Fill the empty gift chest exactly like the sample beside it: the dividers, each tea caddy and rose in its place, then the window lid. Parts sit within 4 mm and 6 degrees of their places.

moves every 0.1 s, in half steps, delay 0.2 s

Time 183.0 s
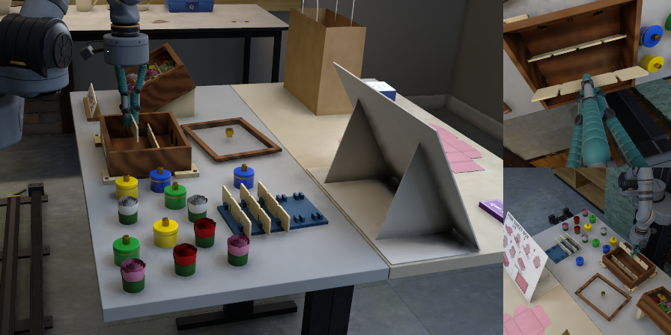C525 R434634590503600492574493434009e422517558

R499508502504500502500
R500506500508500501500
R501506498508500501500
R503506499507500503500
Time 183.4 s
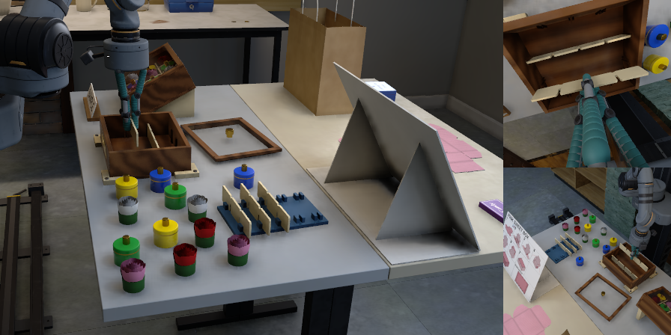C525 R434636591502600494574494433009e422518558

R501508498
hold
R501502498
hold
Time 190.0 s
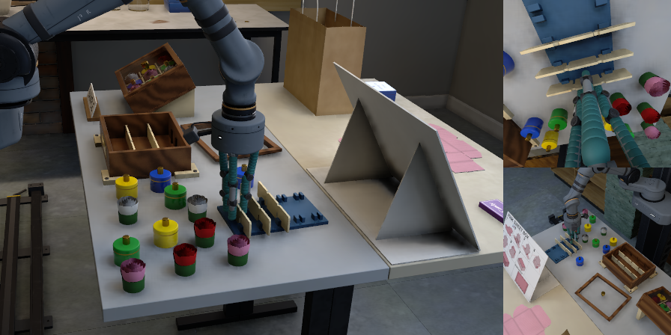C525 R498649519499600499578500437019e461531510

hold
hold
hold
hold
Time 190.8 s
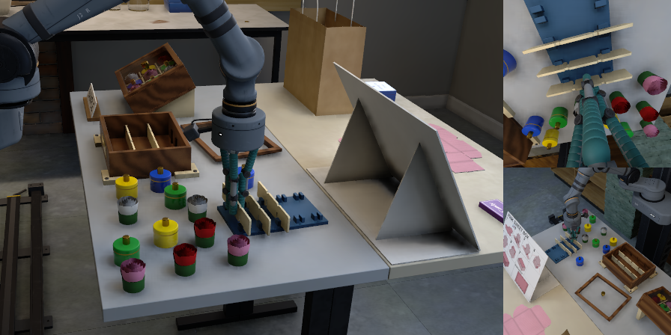C525 R498645519499600500578500437009e459528509

R487432516499496502500
R474450530499490502500
R465470542498480499500
R459484546498470499500
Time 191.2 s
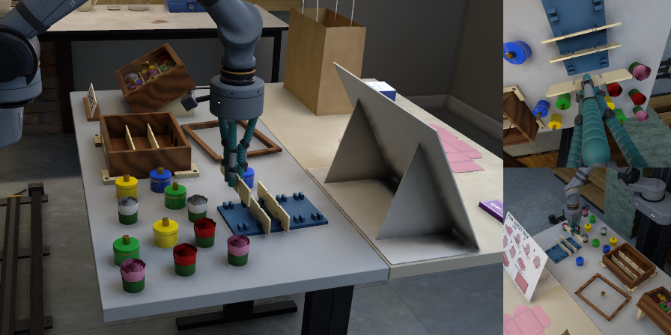C525 R495630522500600499580500440009e452519510

R458494547498464499500
R458498547500464500500
R458500547500464500500
R458500547501464498500
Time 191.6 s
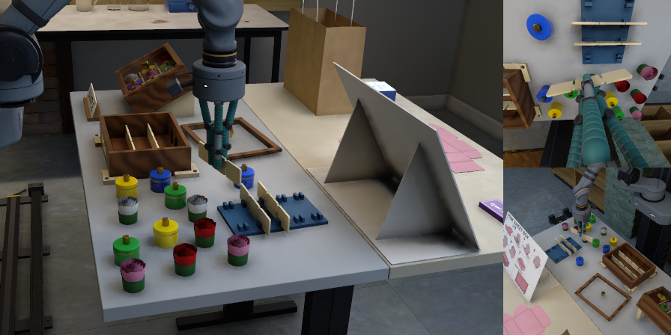C525 R486628533501600498592498462009e446515516

R458500547501464498500
R458500547498464499500
R458502547498464499500
R458502547500464500500e476498520
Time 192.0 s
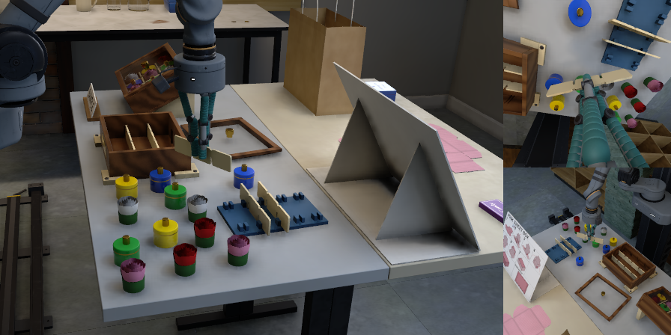C525 R477628543503600498599497489009e441513522

R459500546501466498500
R459498546501466498500
R457500549500464500500
R457502549498464499500
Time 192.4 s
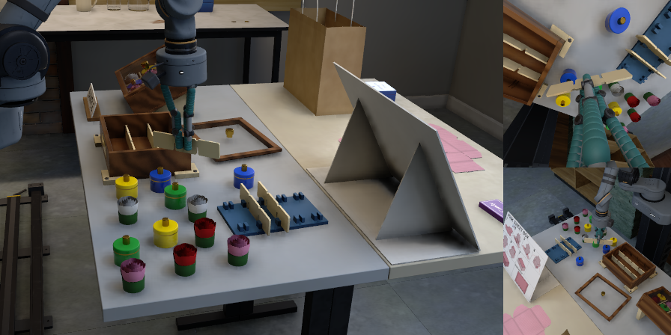C525 R468628553505600499599495516009e435512527

R458500547499464497500
R457500545501464498500
R458500547500464500500
R458500547500464500500
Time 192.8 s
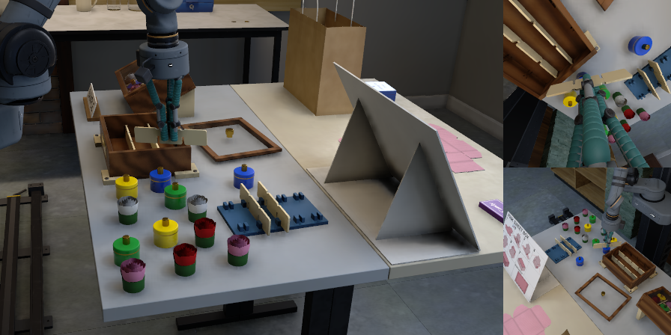C525 R459629564507600500590494543009e430511533

R458500547500464500500
R459500546500466500500
R463500541501470498500
R471500533501476498500
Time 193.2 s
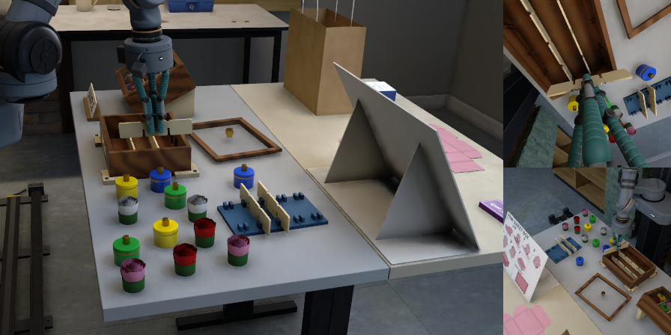C525 R450629575507600501575494566009e427511540

R484500517500486500500
hold
hold
hold
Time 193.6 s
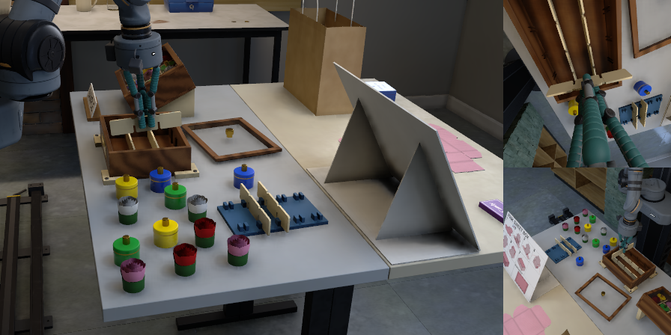C525 R446629579508600502567493574009e425511543

R500500500
R500506500
R500516500
R501522498
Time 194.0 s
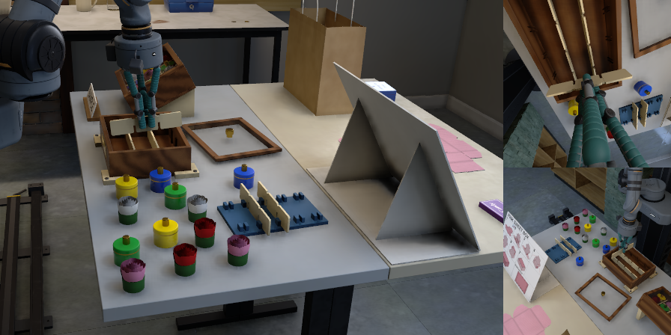C525 R446629579508600502567493574009e425511543

R499522497
R498518499
R496512498
R496508498499500502500
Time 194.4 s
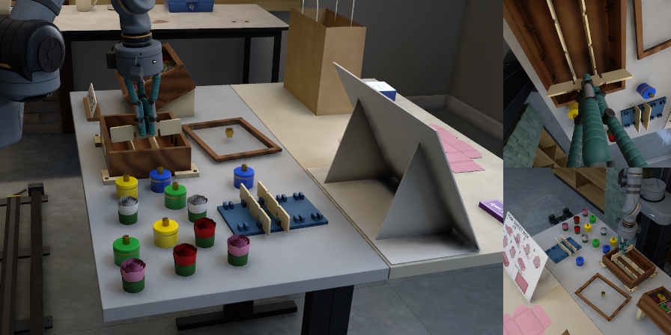C525 R446634579508600502567493574009e426513545

R498506499498500506500
R502508501498500510500
R504508502497500512500
R504506500
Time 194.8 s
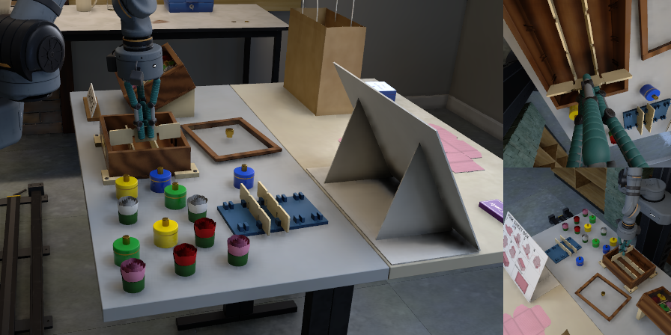C525 R445636579503600501567497574009e428514547

R504504502499500502500
R502504501
hold
hold
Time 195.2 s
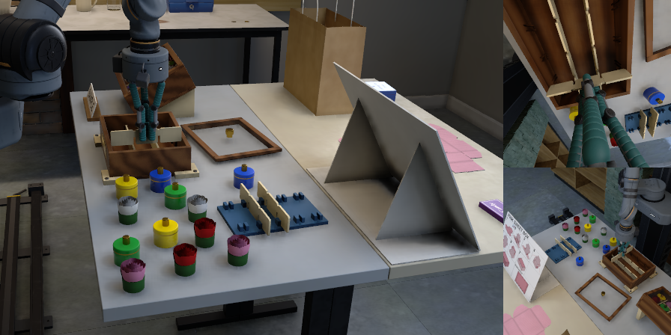C525 R446637579500600500567500574009e430516548

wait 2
R500506500
R500512500
R500516500499500502500
R500518500
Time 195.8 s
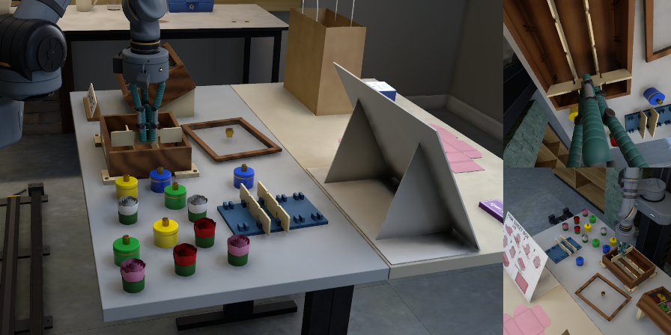C525 R446638579500600500567500574009e430517549

R500520500
R500522500
R500524500
R500524500
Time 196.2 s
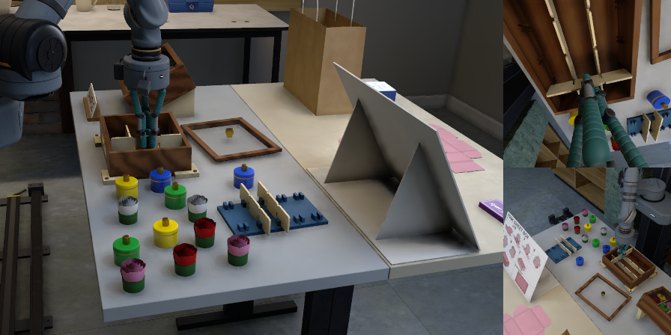C525 R446642579499600499567501574009e432519551

R500524500
R500524500
R500518500
R500512500
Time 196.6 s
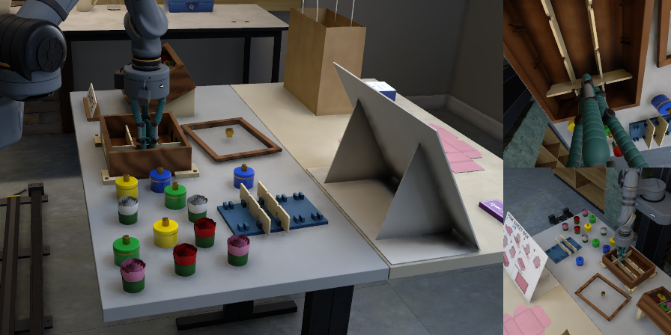C525 R446647579499600499567501574009e433523554

R500506500
hold
R500504500500500500500
hold
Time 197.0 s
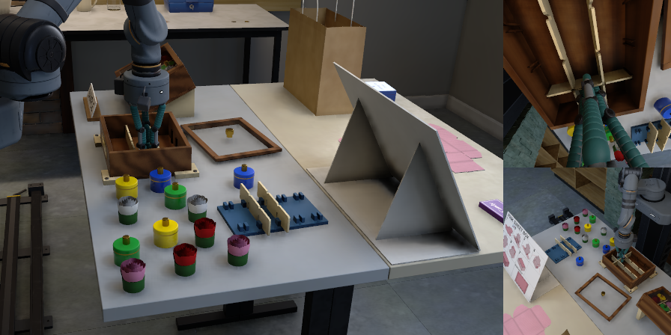C525 R446649579499600500567501574009e434524554

R500504500500500500511
hold
hold
R500500500
hold
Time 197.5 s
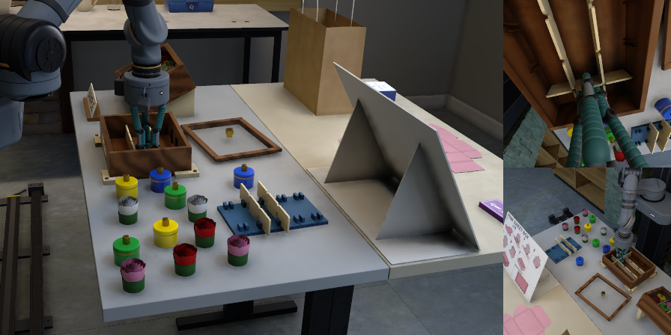C525 R446650579499600500567501574020e434524555

hold
hold
R500482500
R500460500
R501438498
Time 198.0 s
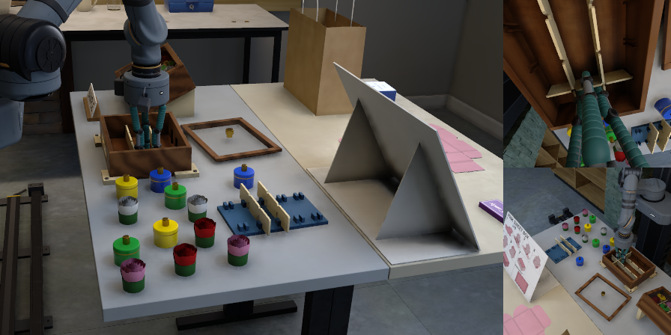C525 R446649579499600500567501574020e433523554

R504428495500500500503
R517440485500504500500
R531458472499510502500
R542480461499522502500
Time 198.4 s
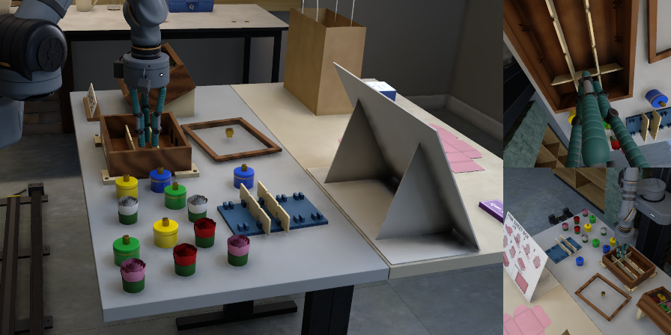C525 R447636578500600500567500574022e431514546

R549494456498532499500e517502464
R550504454498536499500
R549506456500536500500
R548508457500536500500
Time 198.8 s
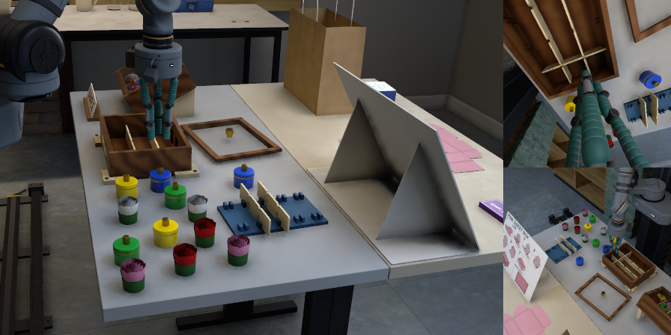C525 R456632569499600500580501560023e435514538

R549508456498536499500
R549508456498536499500
R549508456498536499500
R549508456500536500500
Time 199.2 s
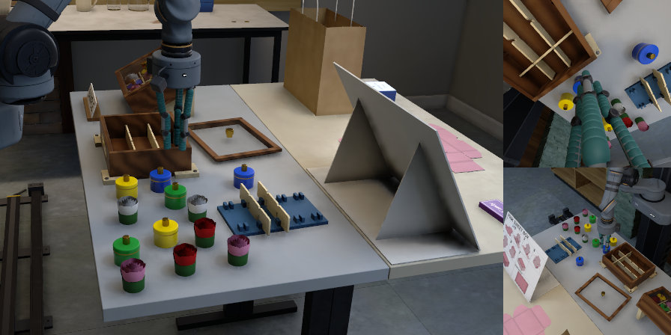C525 R467634560499600500593501536023e441516533

R549508456501536498500
R549508456499536497500
R549508456498536499500
R548508457498534499500
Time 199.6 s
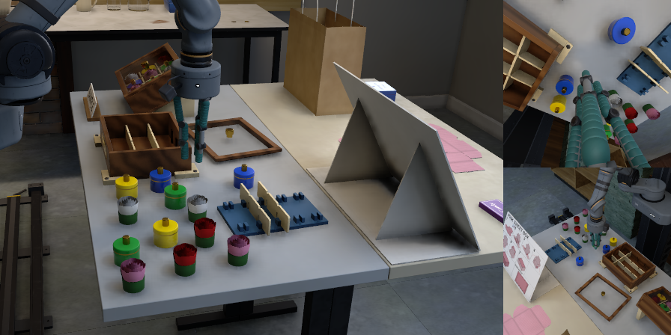C525 R478635550499600500600501509023e447518527

R549508456498534499500
R549508456501536498500
R549508456501536498500
R549508456498536499500
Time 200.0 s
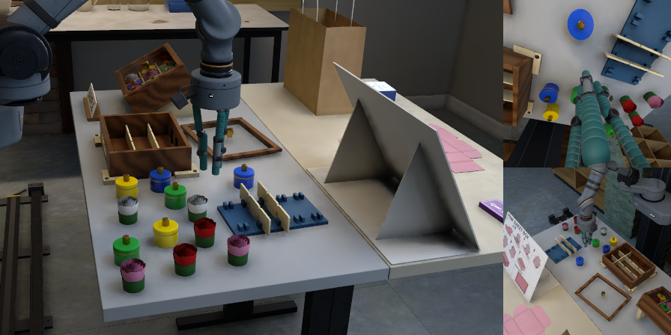C525 R488637540499600499598501482023e453522522

R549508456498536499500
R548508457499534497500
R547508457499534497500
R542506463500530500500
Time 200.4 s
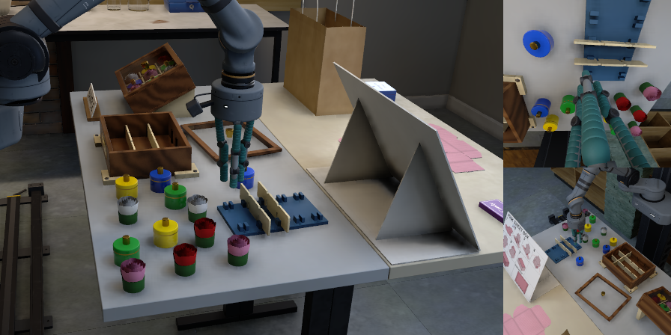C525 R499639530499600499589501455023e460526516

R531504472500524500500
R518504484
R506500496499504497500
hold
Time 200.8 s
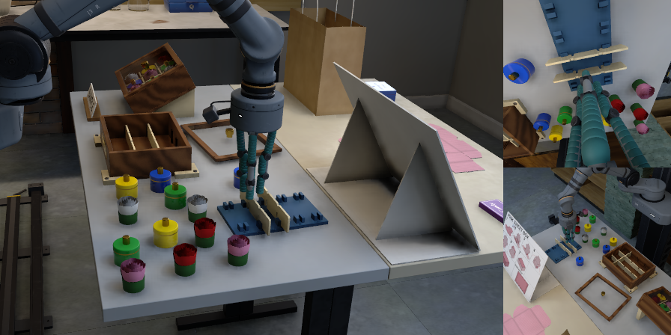C525 R507640523499600499578501438023e464529513

hold
R500510500
R500522500
R500530500
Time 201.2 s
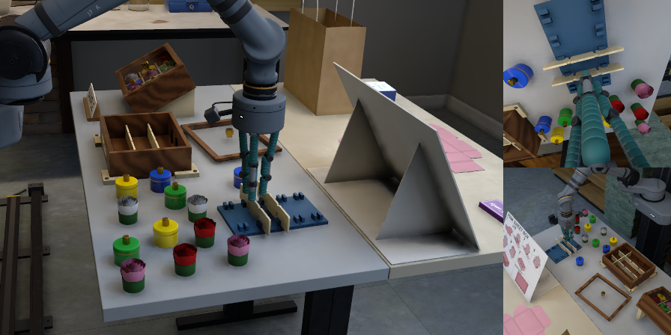C525 R507640523500600499578500437023e464529513

R500530500
R498528499
R500524500
R500514500
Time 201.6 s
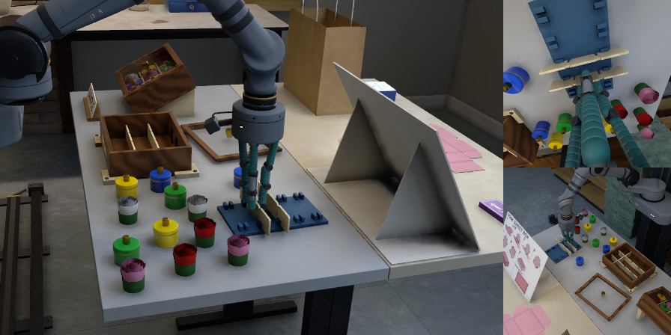C525 R507647523499600499578500437023e466533514

hold
hold
R500498500500500500477
Re495502496
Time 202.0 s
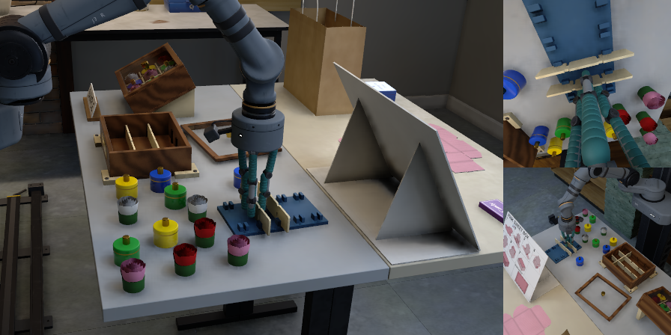C525 R507649523499600499578500437023e467534514

hold
hold
hold
hold
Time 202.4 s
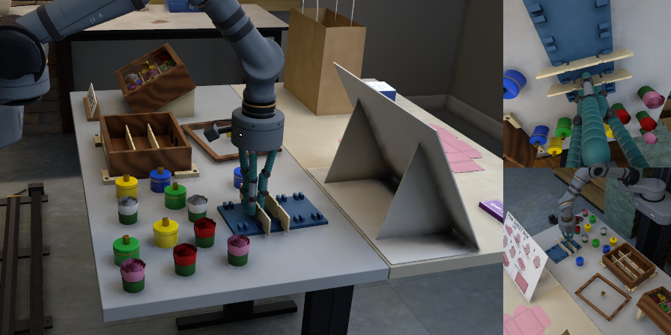C525 R507649523500600499578500437010e466535513

hold
hold
hold
R500482500
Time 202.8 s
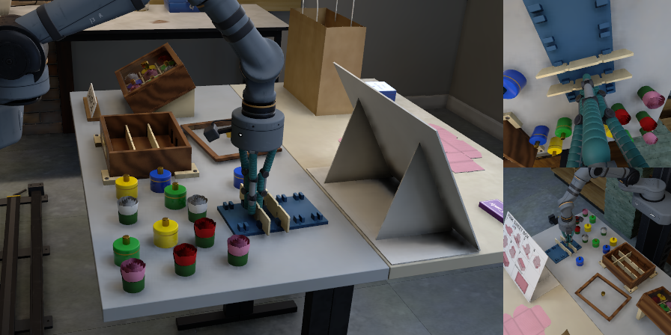C525 R507649523500600499578500437009e466535513

R500460500
R500436500
R497422503
R484430517500496500500
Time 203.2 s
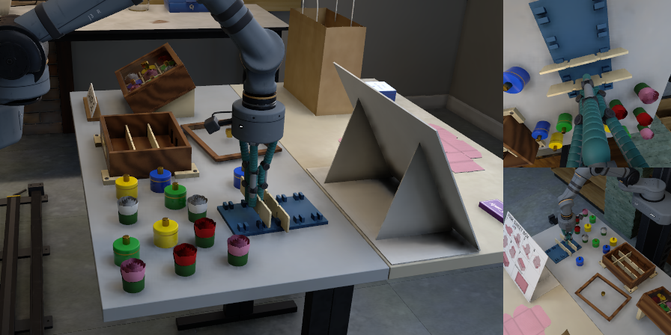C525 R507641523500600499578499437009e463530513

R468448534500488500500
R455470546499478502500
R449486554498470499500
R448496556498464499500
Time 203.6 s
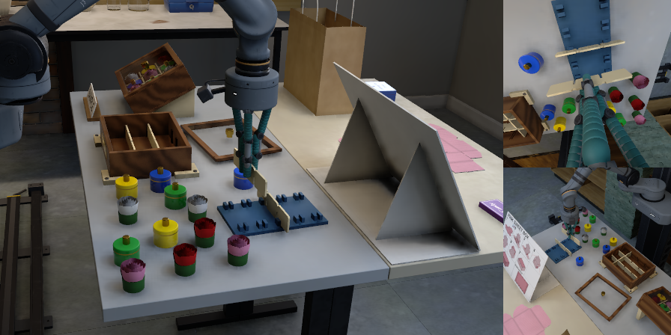C525 R501629529500600499583499444009e456520515

R446500555500464500500
R446500555500464500500
R446500555500464500500
R448500556500464500500
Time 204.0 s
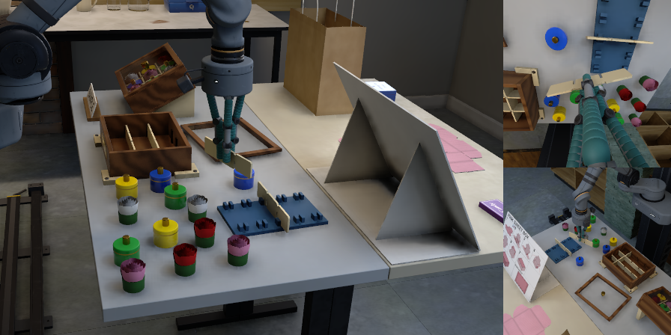C525 R489628541502600498595497469009e448516522

R446502555498464499500
R448500556499464497500
R446500555500464500500e471496527
R446500555500464500500e471496527
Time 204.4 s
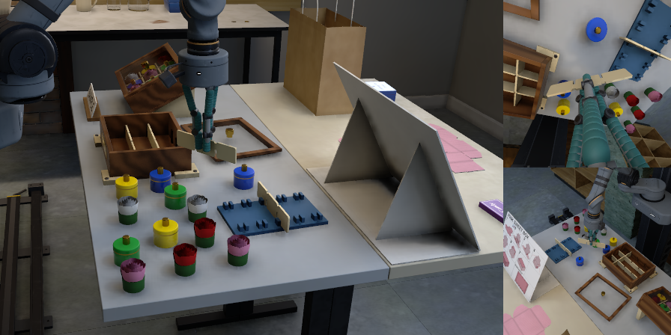C525 R478629554504600498600496497009e442513529

R446500555500464500500e472494530
R446500555500464500500e474498530
R446502555500464500500
R446502555501464498500
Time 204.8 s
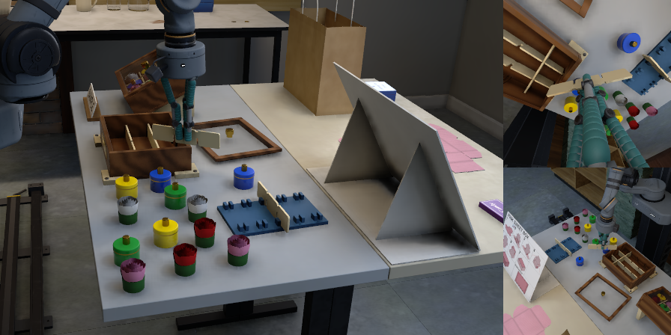C525 R466629566505600499597495525009e436513536

R446500555501466498500
R448500556498464499500
R448500556498464499500
R446500555500464500500
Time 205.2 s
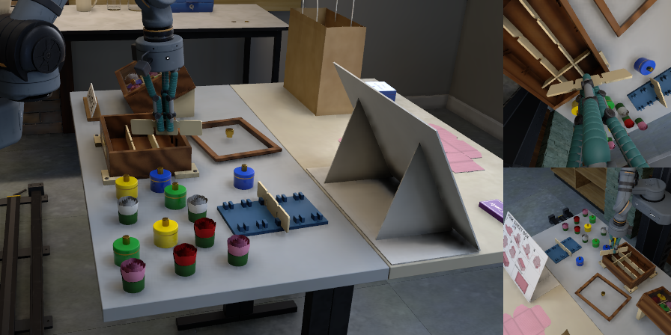C525 R454629578507600500586494550009e430512544

R448500552501466498500
R457500545501470498500
R468502534500478500500
R483502519500488500500
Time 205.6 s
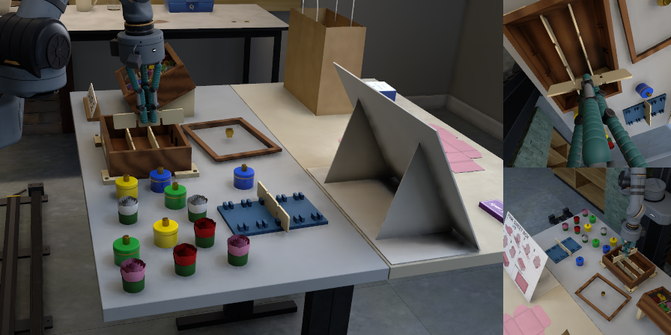C525 R444629590508600501570493571009e424512551

R494500504
hold
hold
R502508501
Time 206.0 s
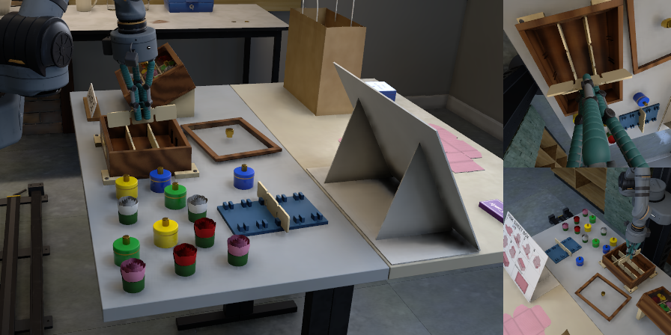C525 R441629592508600502566493574009e423513553

R504518500502500501500
R503522499503500499500
R501520498
R496514498
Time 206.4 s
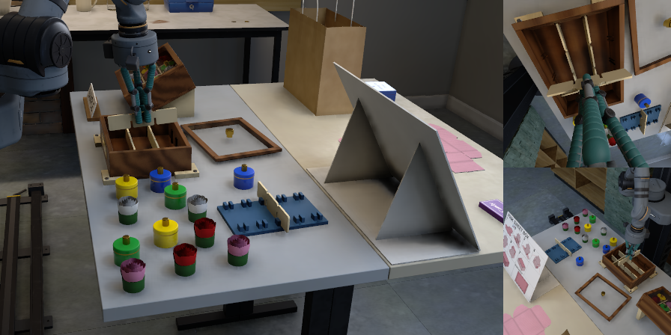C525 R442632592508600503566493574009e424514554

R494508498
R498506499498500506500
R501508498496500509500
R504508502495500511500
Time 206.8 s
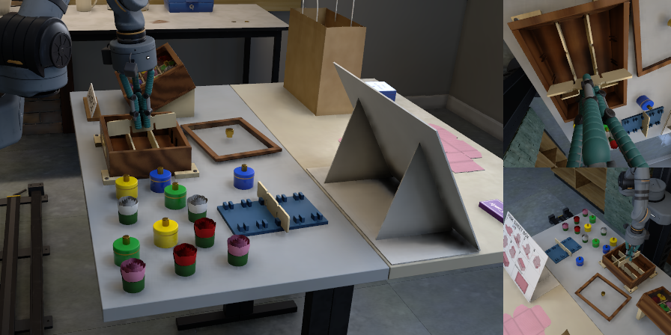C525 R441634592507600502567494574009e424515555

R504508502498500510500
R504506502
hold
R502502501
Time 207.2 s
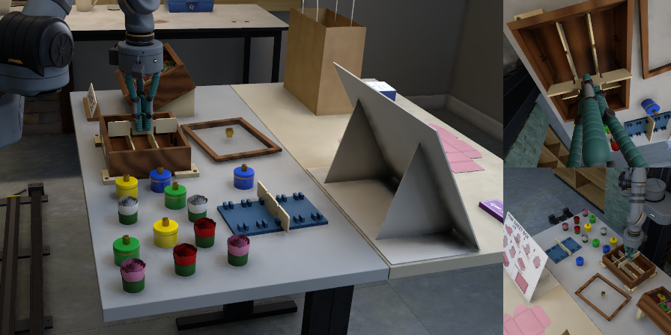C525 R442636592500600500567500574009e428517557

hold
hold
hold
R500506500
R500512500
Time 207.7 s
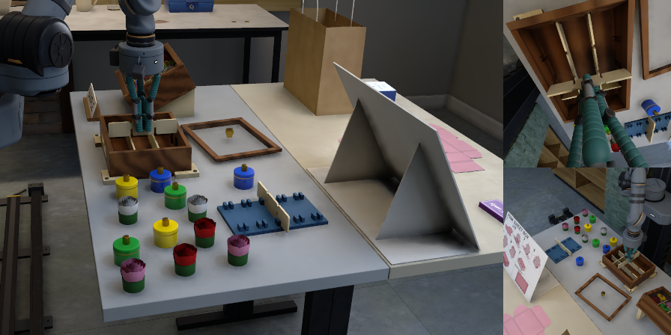C525 R442636592500600500567500574009e428517557

R500518500
R500520500
R500520500
R500520500
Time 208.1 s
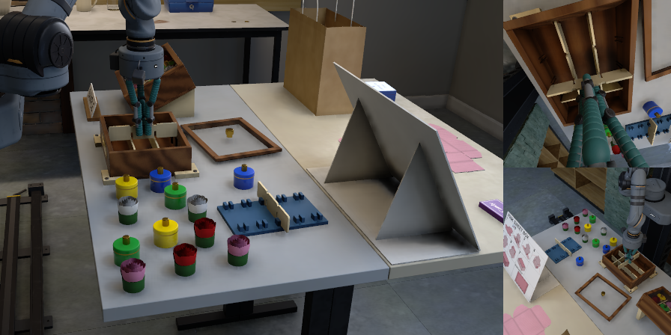C525 R442640592500600500567500574009e429519559

R500522500
R501526498
R500526500
R498524499
